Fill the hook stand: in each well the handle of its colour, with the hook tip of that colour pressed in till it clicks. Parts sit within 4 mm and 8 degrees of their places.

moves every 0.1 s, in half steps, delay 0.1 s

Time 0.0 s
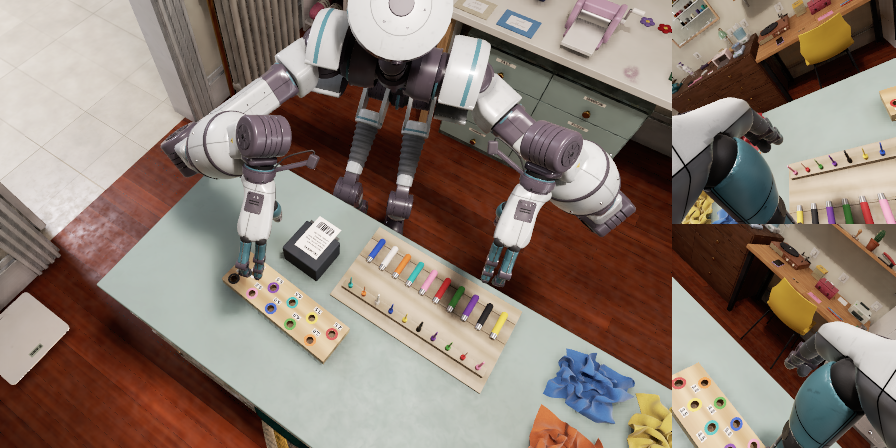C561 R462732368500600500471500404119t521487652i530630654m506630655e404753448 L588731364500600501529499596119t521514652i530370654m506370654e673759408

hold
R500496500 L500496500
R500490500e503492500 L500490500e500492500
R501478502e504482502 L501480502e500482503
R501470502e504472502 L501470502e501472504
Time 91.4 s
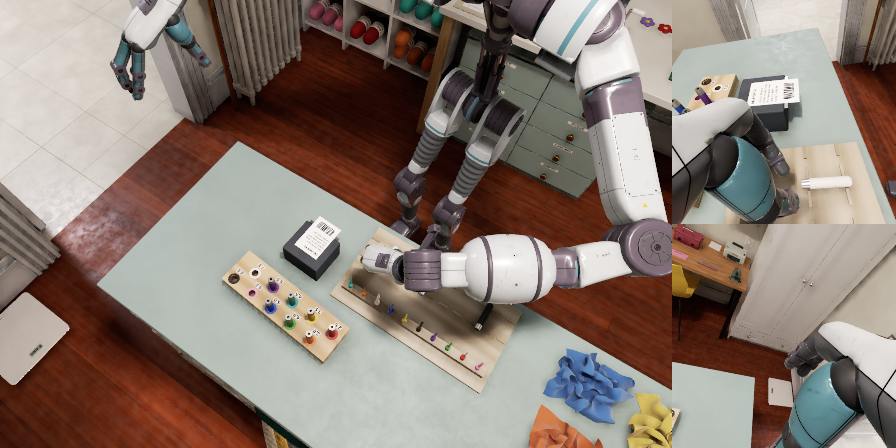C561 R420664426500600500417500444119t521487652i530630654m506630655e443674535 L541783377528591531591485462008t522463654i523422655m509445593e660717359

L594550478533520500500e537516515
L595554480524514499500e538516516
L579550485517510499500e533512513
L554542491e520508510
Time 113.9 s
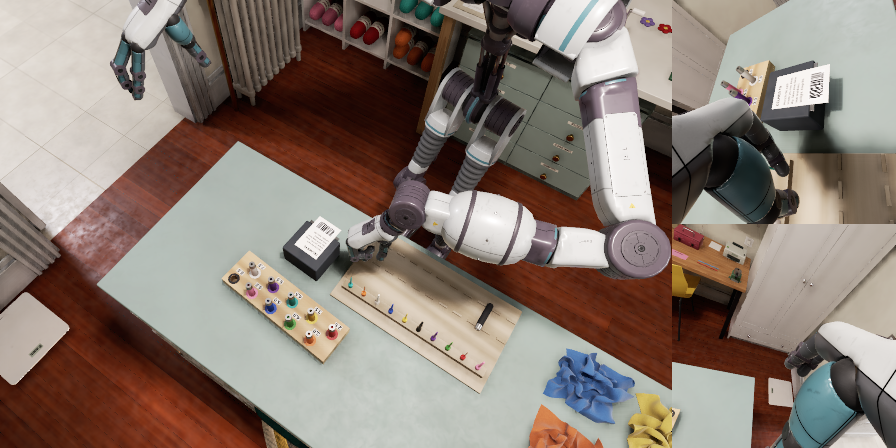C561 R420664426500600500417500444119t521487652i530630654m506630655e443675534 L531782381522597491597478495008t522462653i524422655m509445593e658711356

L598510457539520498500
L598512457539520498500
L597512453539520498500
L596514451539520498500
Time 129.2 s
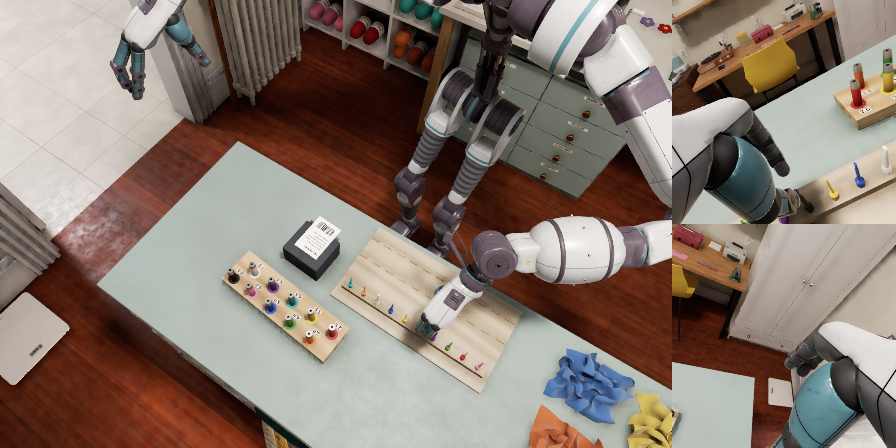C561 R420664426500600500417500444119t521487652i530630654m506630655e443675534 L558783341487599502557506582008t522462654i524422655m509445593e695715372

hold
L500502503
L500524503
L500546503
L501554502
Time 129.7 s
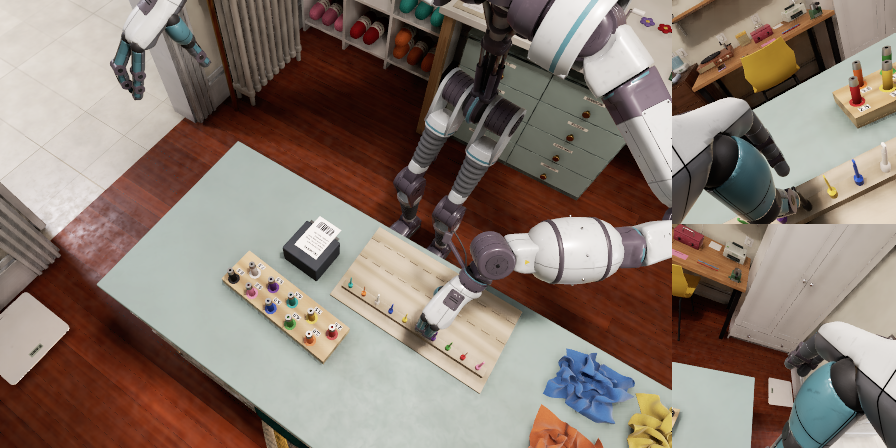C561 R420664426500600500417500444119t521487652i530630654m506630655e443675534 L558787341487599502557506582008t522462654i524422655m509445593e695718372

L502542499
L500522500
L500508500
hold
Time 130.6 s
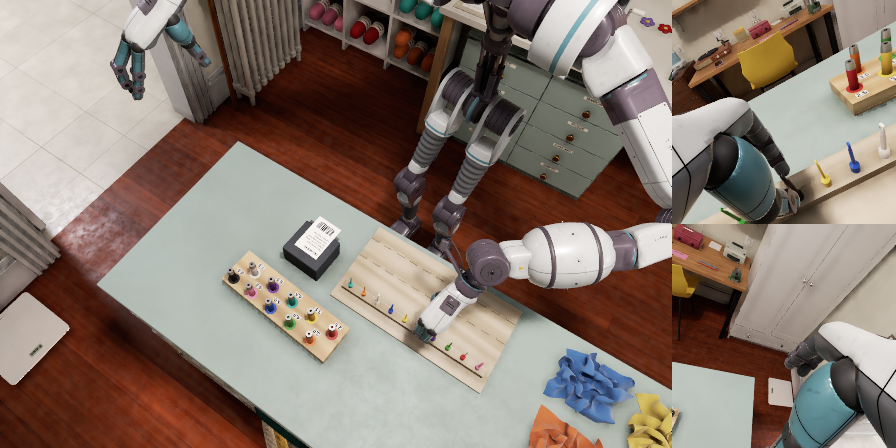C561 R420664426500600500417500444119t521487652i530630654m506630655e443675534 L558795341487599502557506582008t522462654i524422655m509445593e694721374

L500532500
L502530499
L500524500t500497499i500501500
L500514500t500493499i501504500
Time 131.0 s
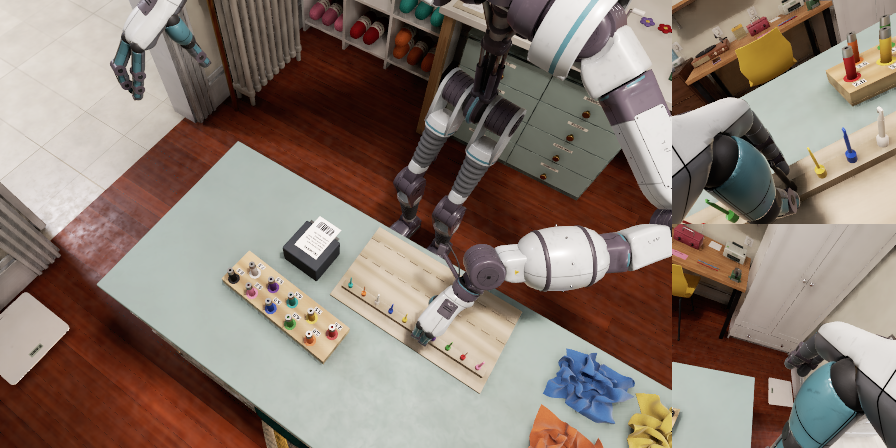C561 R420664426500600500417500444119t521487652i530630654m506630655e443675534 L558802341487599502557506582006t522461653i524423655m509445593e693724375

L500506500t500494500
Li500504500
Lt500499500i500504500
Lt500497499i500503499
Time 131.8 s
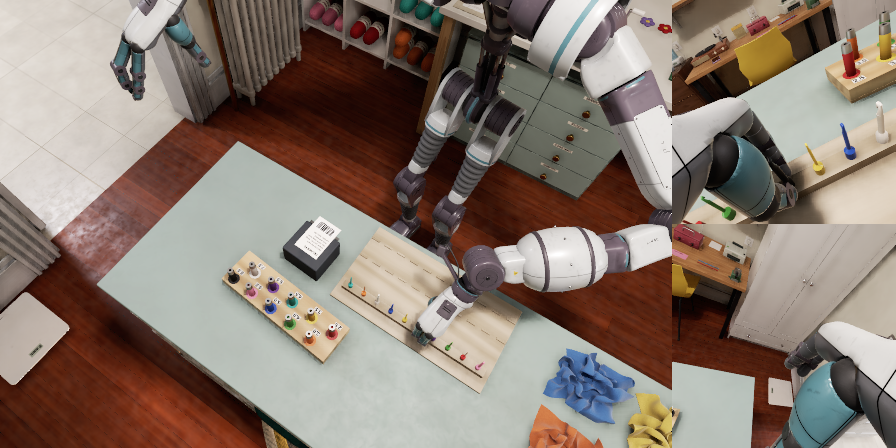C561 R420664426500600500417500444119t521487652i530630654m506630655e443675534 L558800341487599502557506582000t521455653i524428654m509446589e694724375

L491446502t502483494m500500496
L478430504m500500496e487480483
L448422507m500500496
L419424512
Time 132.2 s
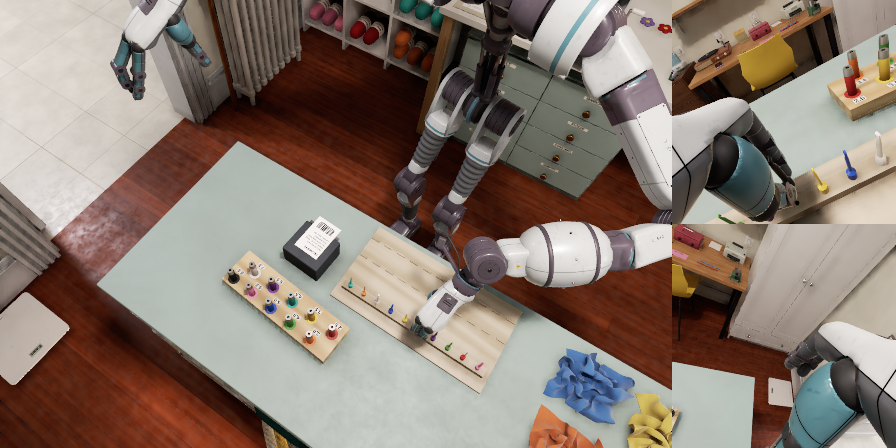C561 R421664426500600500417500444119t521487652i530630654m506630655e443674534 L553788342486599502556507582000t521454652i525428654m509446584e691722372

L393436519502500499500m500500496
L380446521
L374458526m500499497e373546482
L372468530500502500500e368538485
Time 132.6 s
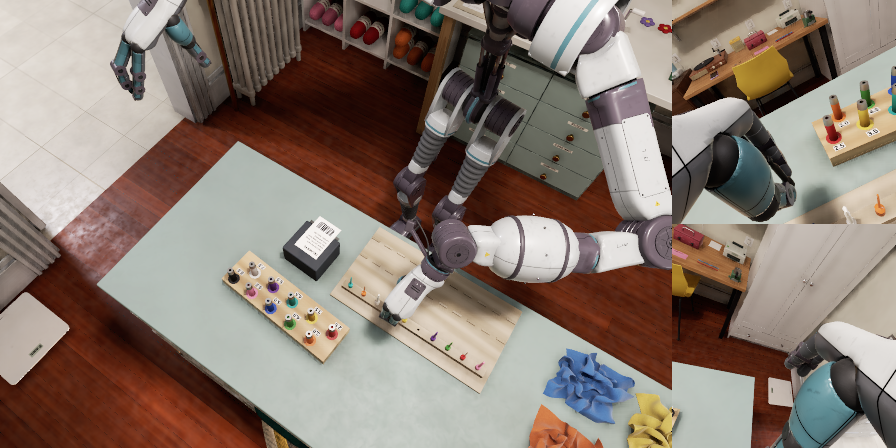C561 R420664425500600500417500444119t521487652i530630654m506630655e443675534 L526775347487599503557505582000t521454652i525428654m509445580e668731368

L370474531
L372480533500504500500
L372484533498504501500
L370490534498504501500e369516510
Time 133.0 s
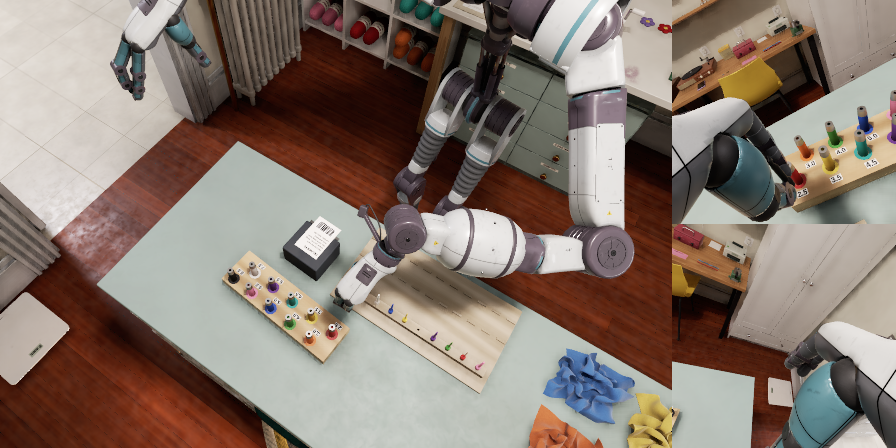C561 R420664426500600500417500444119t521487652i530630654m506630655e443674534 L502772353487599504559505581000t521454652i525428654m509445579e640738368

L370496537e370508514
L370498537498504501500
L371500539
L372504537498502501500
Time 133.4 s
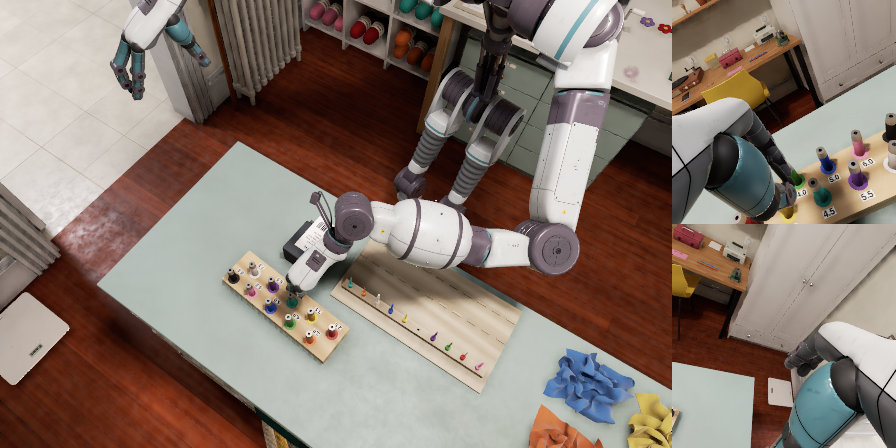C561 R420664426500600500417500444119t521487652i530630654m506630655e443674534 L475771361488599504561505579000t521454652i525428654m509445579e612739372

L372508540498502501500e378492538
L371510539e382486543
L375516541500502503500e387484549
L385518538t503484495m500499499e396486552
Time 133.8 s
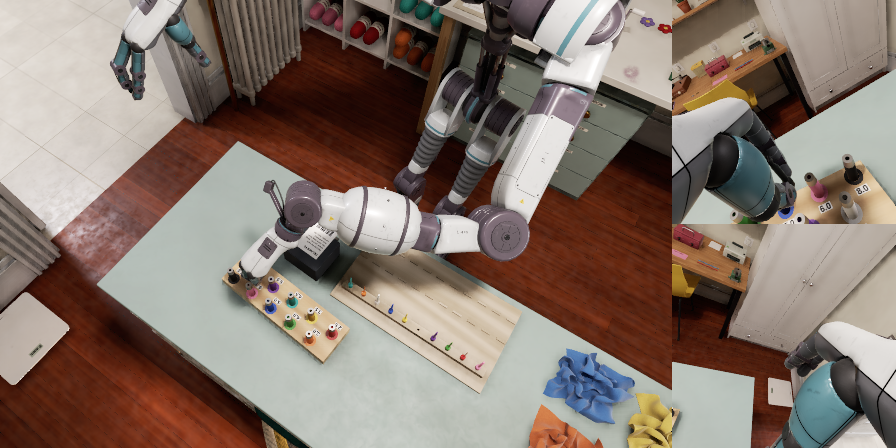C561 R420664426500600500417500444119t521487652i530630654m506630655e443674534 L445773371488599504562504578000t521454652i525428654m509445579e587736381

L412518530e420488544
L441518522
L475512509
L494506502
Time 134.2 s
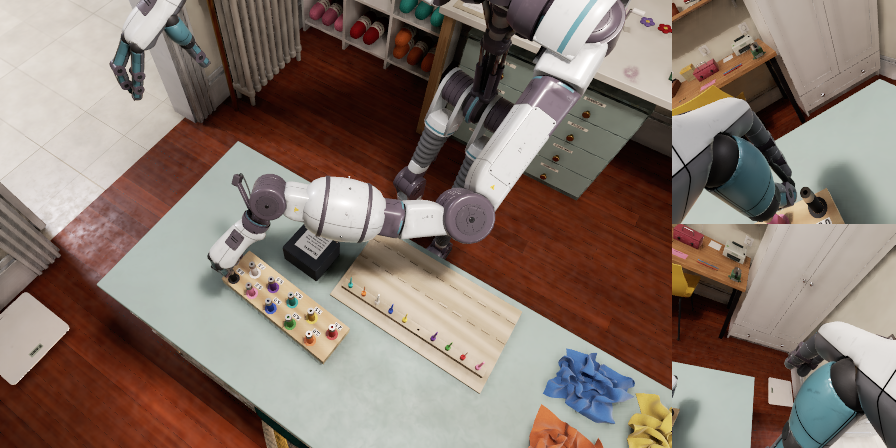C561 R420664426500600500417500444119t521487652i530630654m506630655e443674535 L434776375488599504562505578000t521455653i525428654m509444578e574734389

hold
hold
hold
Lt504483494i502516494
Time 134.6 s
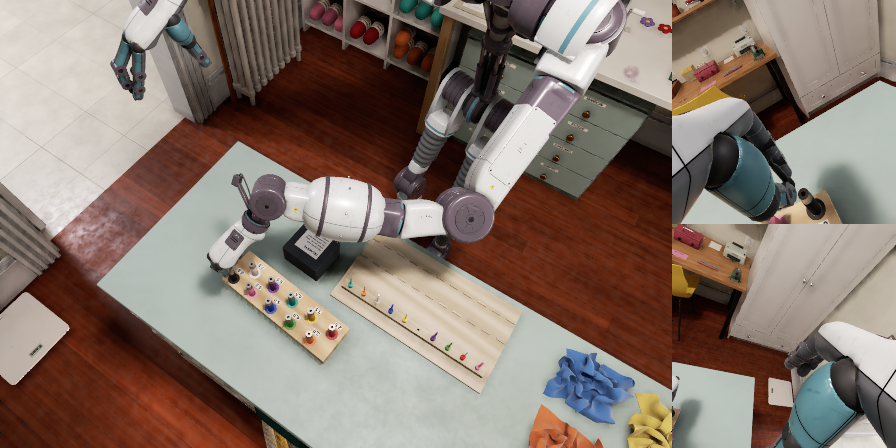C561 R420664426500600500417500444119t521487652i530630654m506630655e443674534 L435776375487599503562505578000t521455653i525428654m509444578e574735389

hold
hold
hold
L497506502
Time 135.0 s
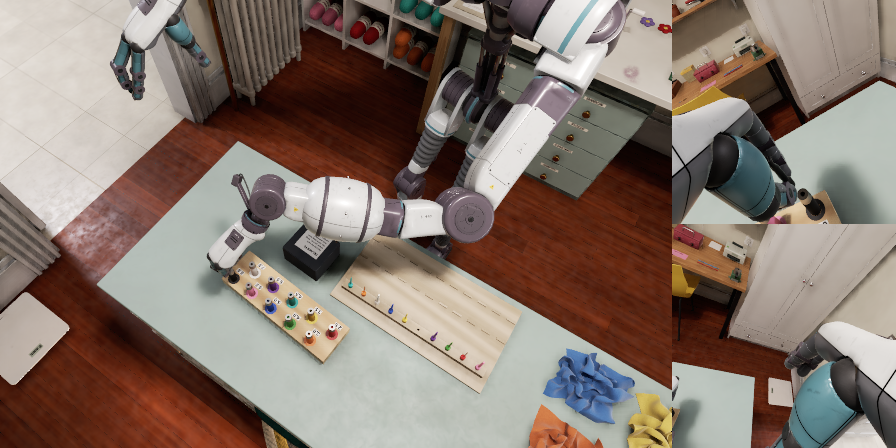C561 R420664426500600500417500444119t521487652i530630654m506630655e443674535 L435776375487599503562506578000t522455653i524428654m509444578e574735389

L495512506498500501500
L495518506
L496520505
L498516501
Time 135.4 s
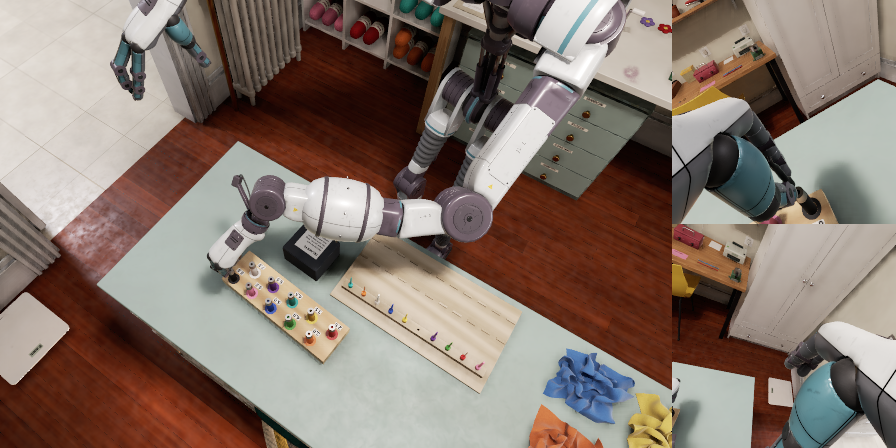C561 R420664426500600500417500444119t521487652i530630654m506630655e443674535 L434780376486599503562506578000t522455653i524428654m509444578e574736390

L498510501
L500506500
L500506500
L500508500
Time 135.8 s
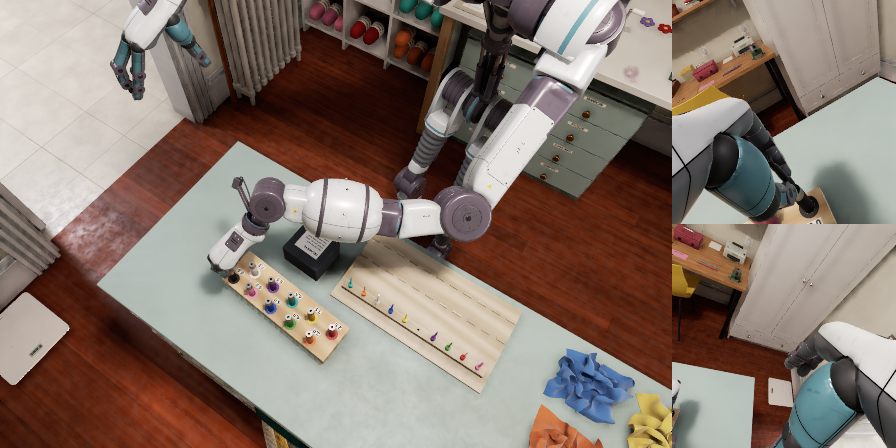C561 R420664426500600500417500444119t521487652i530630654m506630655e443674535 L434781376486599503562506578000t522455653i524428654m509444578e574737391

L500508500
hold
L500504500
hold
hold
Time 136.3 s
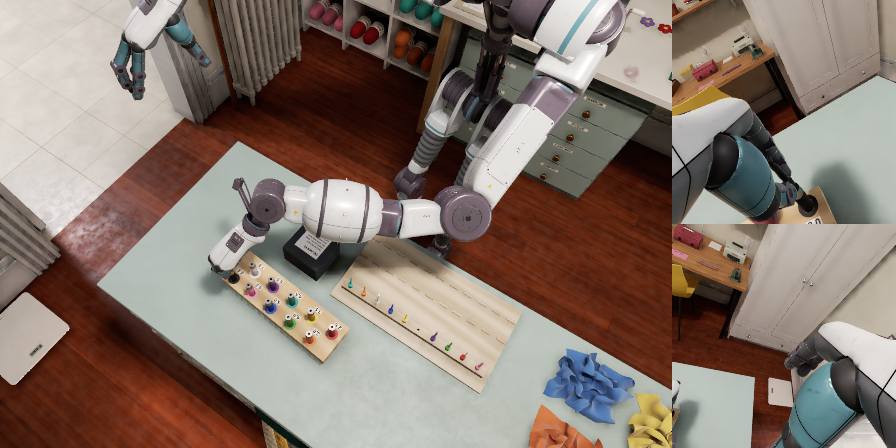C561 R420664426500600500417500444119t521487652i530630654m506630655e443674535 L434782376486599503562507578000t522455653i524428654m509444578e574737391

L500506500t503480493i503520493
L500512500t503479492i504521492
L500516500
L500516500
L502514499
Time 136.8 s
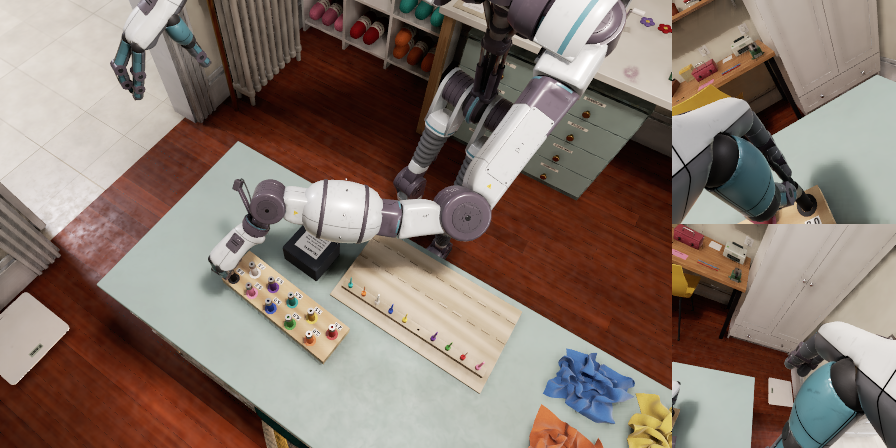C561 R420664426500600500417500444119t521487652i530630654m506630655e443674535 L433783376486599503562507578000t522454652i525428655m509444578e574738391

L502514499
L499514498
L499514498
hold
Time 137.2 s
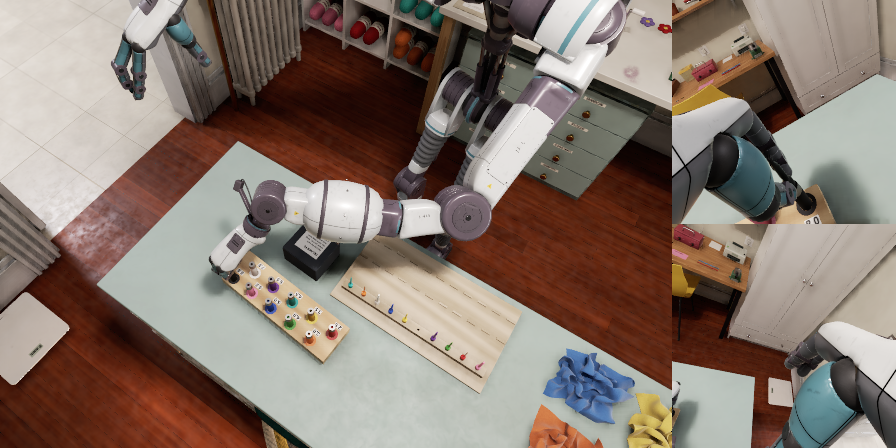C561 R420664426500600500417500444119t521487652i530630654m506630655e443675535 L434784376486599503562507578000t522454652i525428655m509444578e574738392

L502510499
L500510500
hold
hold
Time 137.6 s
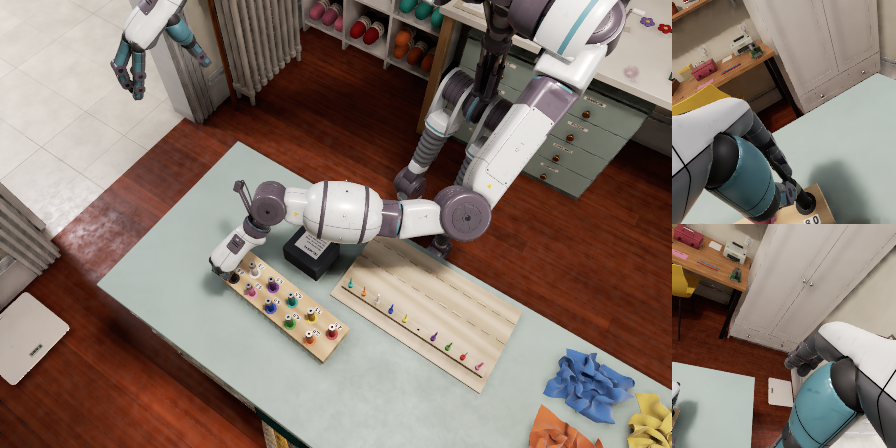C561 R420664426500600500417500444119t521487652i530630654m506630655e443674535 L434784376486599503562507578000t522454652i525428655m509444578e574738392

hold
L499502498t502490497i501511496
Lt500501500i500501500
Li500499500
hold
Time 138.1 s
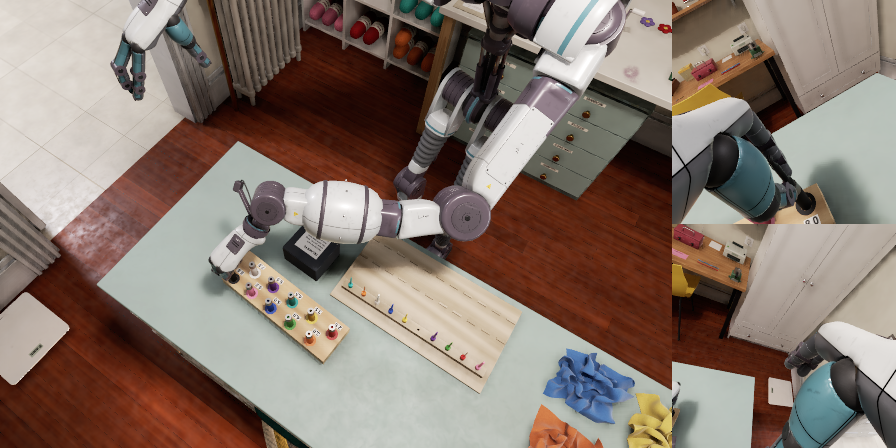C561 R420664426500600500417500444119t521487652i530630654m506630655e443675534 L433784376486599503562507578000t521456653i525426655m509444578e574738392

Lt501500500i500499500
Lt500501500
Lt500505500i499495500m500500501
Lt500509500i499493499m500501506
Li498495500m500500507
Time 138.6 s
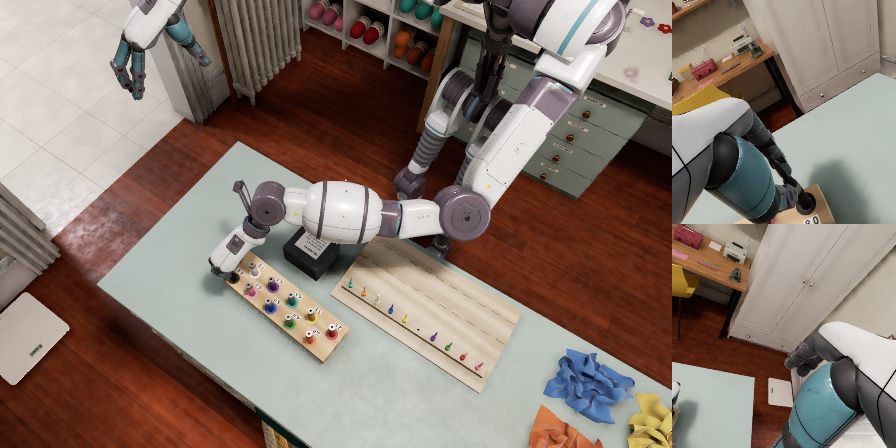C561 R420664426500600500417500444119t521487652i530630654m506630655e443674535 L433784376486599503562506578007t521460653i524421655m509444580e574738392

Lm500500507
Lm500501505
L508496497t500500501m500500503
L516488488m500500503
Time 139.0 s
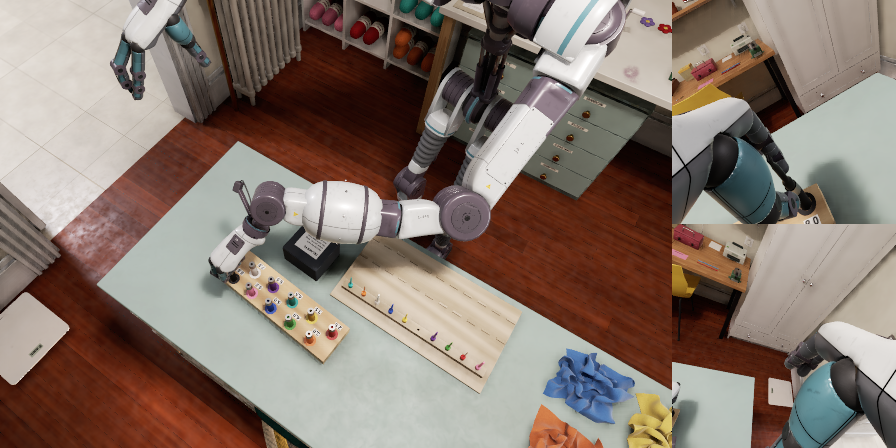C561 R420664426500600500417500444119t521487652i530630654m506630655e443674535 L433784376486599503562506578012t521465653i523419655m509445588e574738391

L536476475m500500503
L560464464m500500503
L590464456e581504448
L614470458500498500500m500500502e604508445
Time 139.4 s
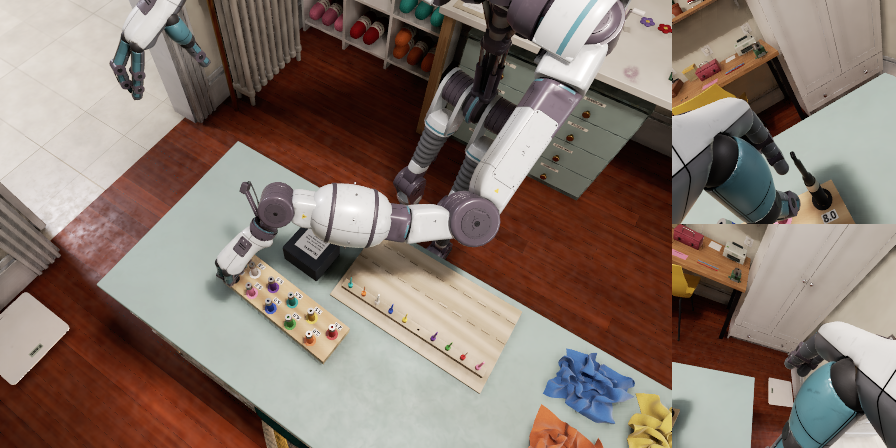C561 R420664426500600500417500444119t521487652i530630654m506630655e443674535 L445778369486599502562507578012t521465654i523419655m509445591e586739384

L630484466502496499500t500498500i500502500m500501502e619514449
L637494475t500494499i500505499m500501500e626518457
L638500480500496497500t500498500i500502500m500500501e629514464
L638502482e629508471
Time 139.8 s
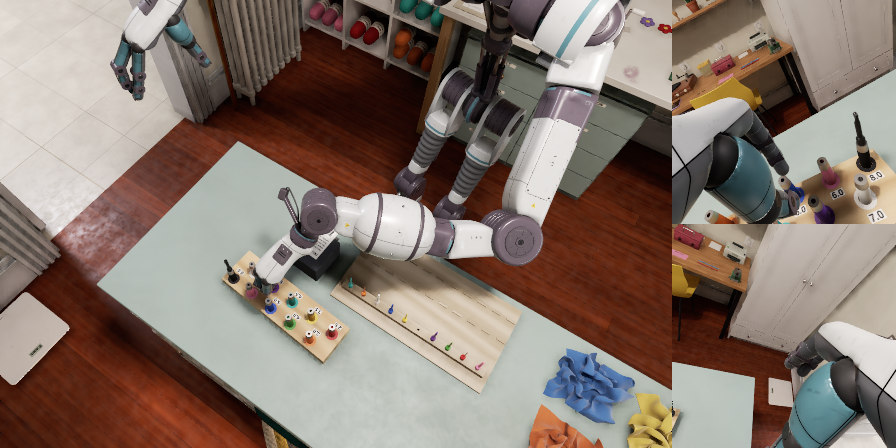C561 R420664426500600500417500444119t521487652i530630654m506630655e443675534 L469776364486599502560507579007t521461653i523422655m509446592e611742375

L637508485503496498500e631502477
L640514488503496498500
L640514491
L640516491500498497500
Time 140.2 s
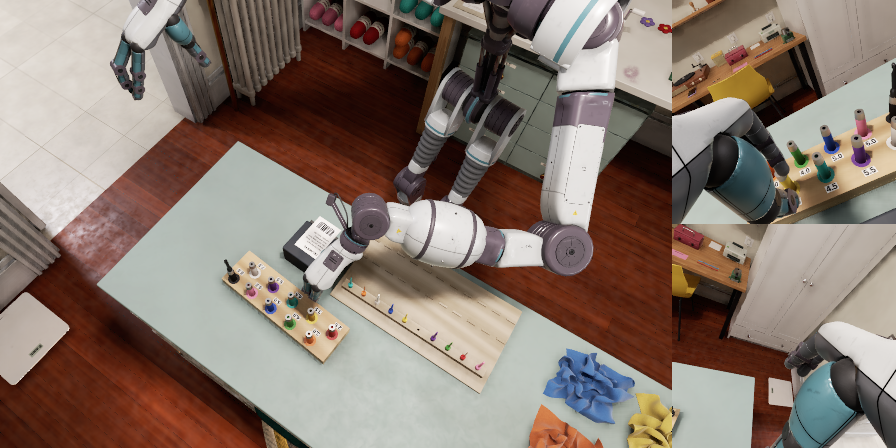C561 R420664426500600500417500444119t521487652i530630654m506630655e443674535 L498777361486599502558507581008t521462653i523421655m509445593e640742371

L636520494502498496500e635476495
L629526497503498498500e628468500
L603526499502498499500e605472505
L567526499e568482506
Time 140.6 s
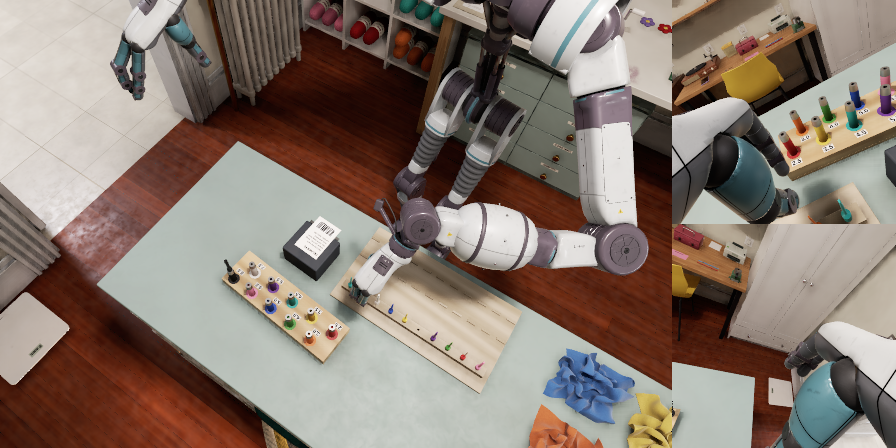C561 R420664426500600500417500444119t521487652i530630654m506630655e443674535 L527782359486599502557506582008t521462653i523421655m509445593e666737371

L533522500
hold
L500502500
hold
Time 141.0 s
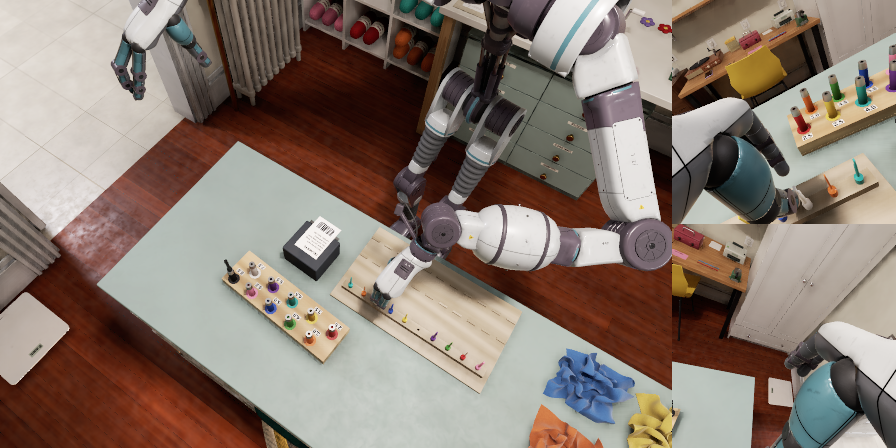C561 R420664426500600500417500444119t521487652i530630654m506630655e443674535 L531784359487599502556506582008t521462653i523421655m509445593e670736372

hold
hold
hold
hold
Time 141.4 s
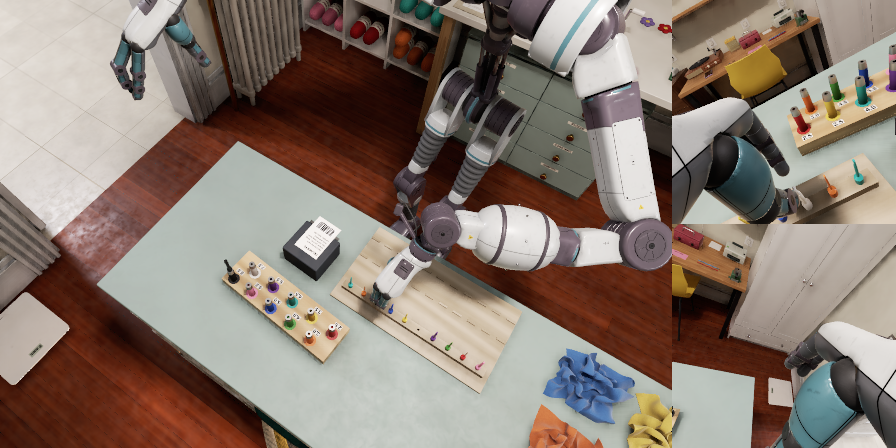C561 R420664426500600500417500444119t521487652i530630654m506630655e443675534 L531784359487599502556506582008t521462653i523421655m509445593e670736372

L498512501
L498524501
L498540501
L499550498
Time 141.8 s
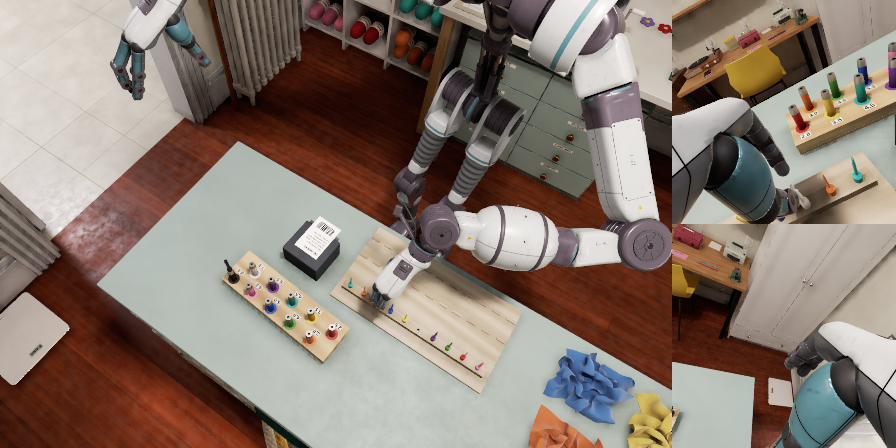C561 R420664426500600500417500444119t521487652i530630654m506630655e443675534 L531788360487599502557506582008t521462653i523421655m509445593e670738373

L500556500
L500554500
L500544500
L500530500t500498500i500502500e499506506
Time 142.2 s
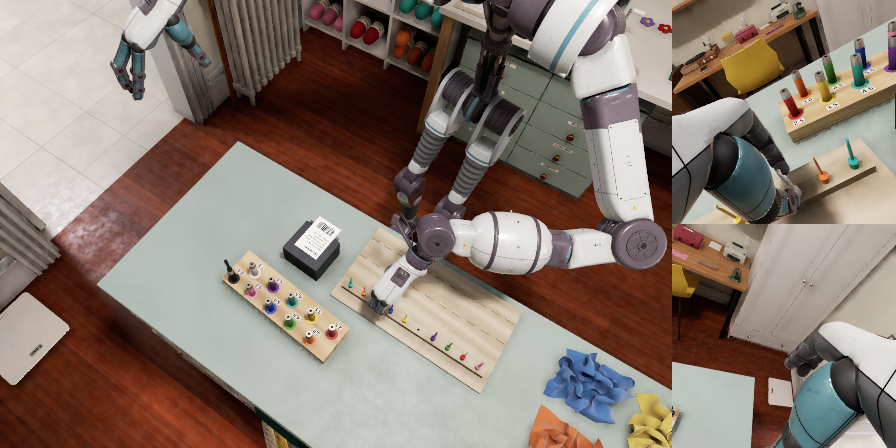C561 R420664426500600500417500444119t521487652i530630654m506630655e443675534 L531800360487599502557505582008t521462653i523421655m509445593e670742376

L500516500t500495500i501505500
L500508500t500495500i501506500
Lt500495500i501506500
Lt500495500i501506500
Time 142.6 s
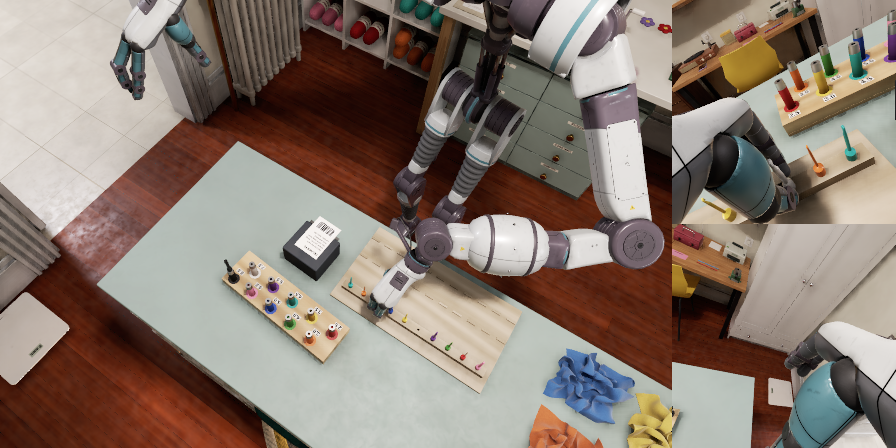C561 R420664426500600500417500444119t521487652i530630654m506630655e443675535 L531802360487599502557506582001t521457654i524427655m509445593e670742376

Lt500496499i500504499m500500499
Lt501489496i502510496m500500496
L500500500t502482493i503517493m500501496
L500486500t502481493i503518493m500500496
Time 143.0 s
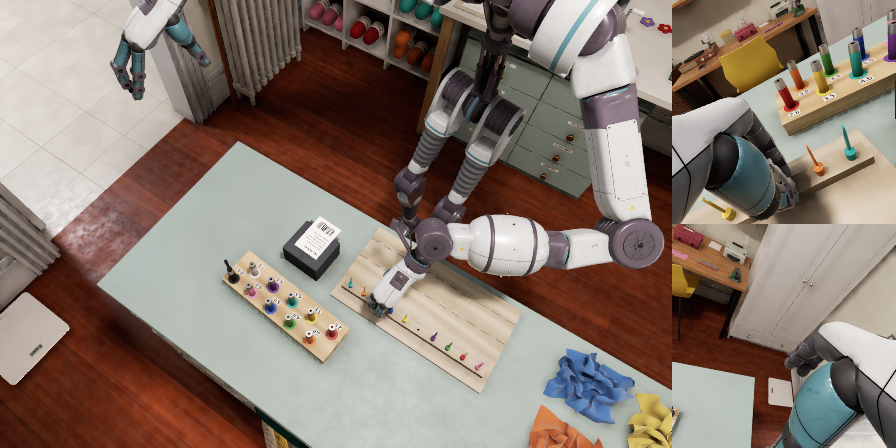C561 R420664426500600500417500444119t521487652i530630654m506630655e443675535 L531802360487599502557506582000t521456653i525428655m509445590e670742377

L497470500t501488496i501512496m500500496
L489454496t501493498i501507498m500500496
L475444491m500500496
L443434488m500500496e443494478
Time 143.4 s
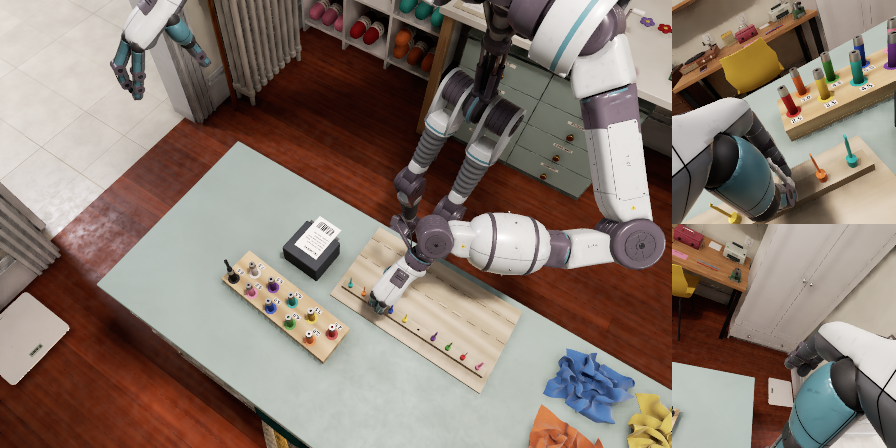C561 R420664426500600500417500444119t521487652i530630654m506630655e443674535 L530795359487599502556506582000t521456653i524428655m509445586e668741375

L411432493502502499500m500500496e409500477
L387438501t501492498i501509497m500500496e384508483
L379450510500504500500t501493498i501508497m500500497e376512492
L375462521t501492497m500499497e372512500
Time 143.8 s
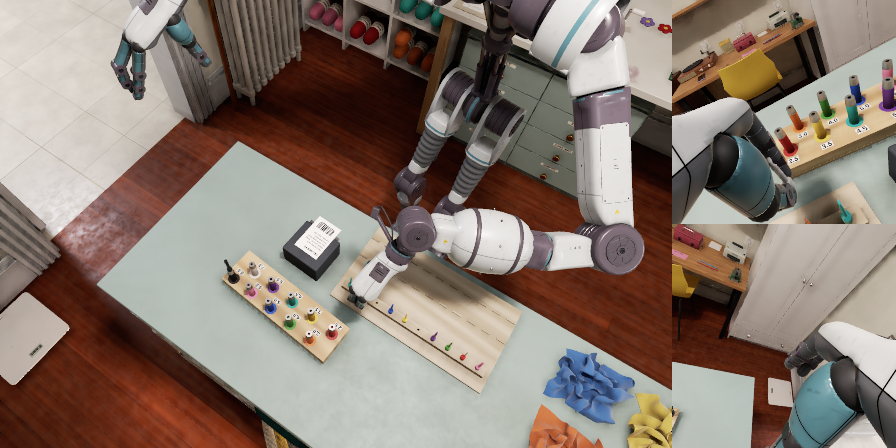C561 R420664425500600500417500444119t521487652i530630654m506630655e443674535 L507781359487599503558505581000t521456653i524428655m509445580e646742371

L374468526498504501500t502489497i502510497e369508507
L373474535498504501500t502487496i502512496e370504514
L374482539498504501500t502486496i502514496e372502520
L374492543500504500500t502484495i502516494e375500528
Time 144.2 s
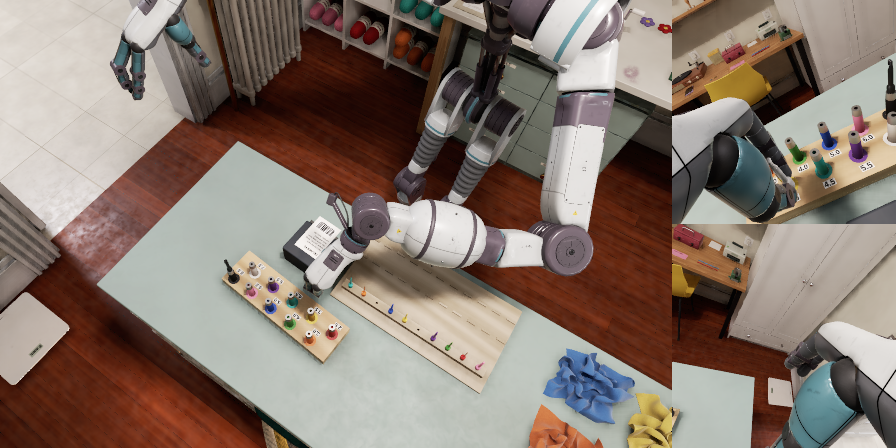C561 R420664426500600500417500444119t521487652i530630654m506630655e443674535 L484776364487599503560505580000t521456653i525428655m509444578e619743374

L376496545500504500500t503483494i503517493e379498533
L378498545e385494538
L390506547t503482494e396494542
L416510539e422496537
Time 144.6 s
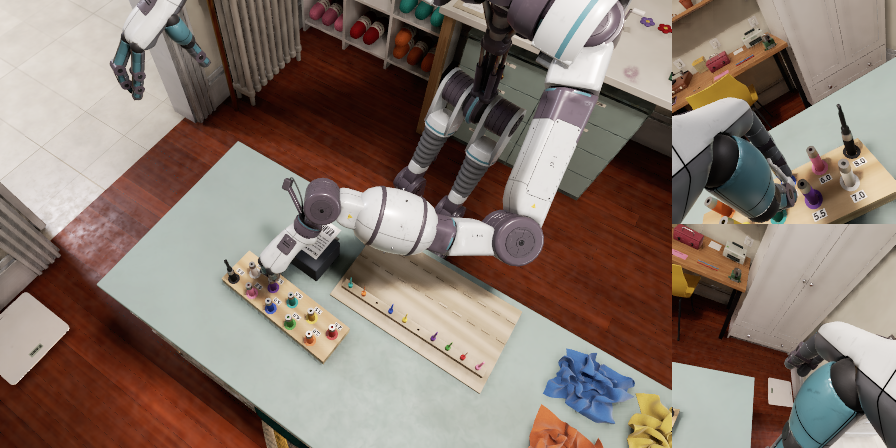C561 R420664426500600500417500444119t521487652i530630654m506630655e443674534 L459775374488599504562504578000t521455653i525429654m509444578e594741381

L444512528e451500528
L475512514e480504513
L492504503e496504505
Lt502485495i502515495e504500499
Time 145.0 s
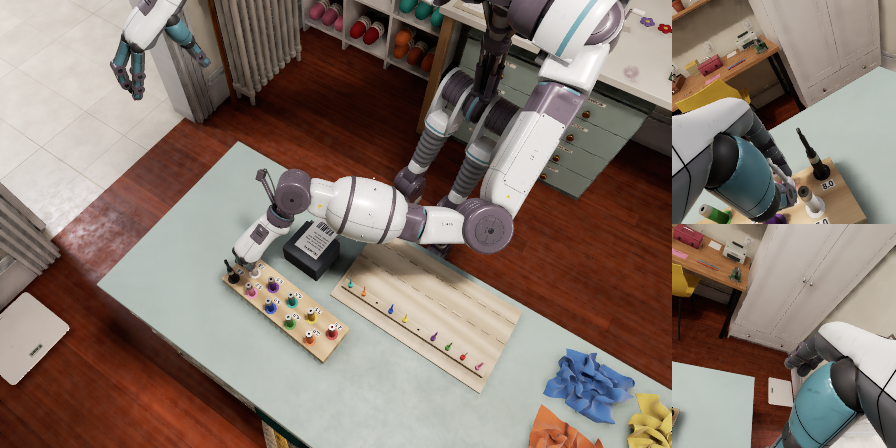C561 R420664426500600500417500444119t521487652i530630654m506630655e443675534 L449777379488599504562505579000t521455653i525429654m509444578e587741385

L502500499t502490497i501510497
Lt502493498i501507498
hold
hold
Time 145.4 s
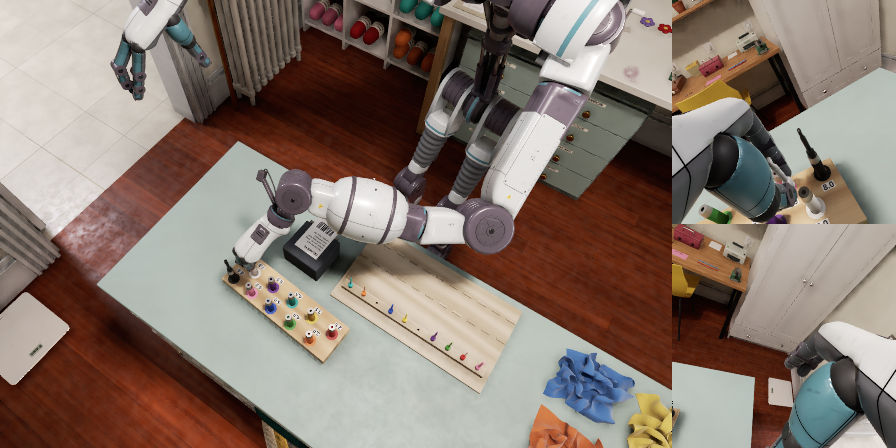C561 R420664426500600500417500444119t521487652i530630654m506630655e443675535 L449777379487599503562505579000t522456653i524428655m509444578e587741385

hold
hold
L495506504498500501500
L490510507
